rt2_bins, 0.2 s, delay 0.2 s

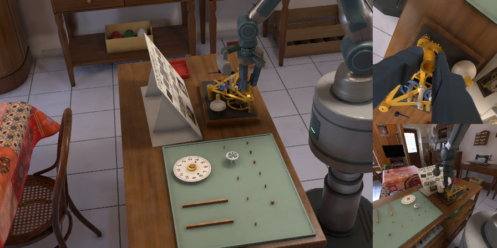R 433 -17 165, 0 -1 -100, 91 41 0, 18. Base. Camera 554 1607 1242, 5 -79 -61, -100 -3 -5

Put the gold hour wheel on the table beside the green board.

0 116 149 102 128 128 143 255 128 128 128
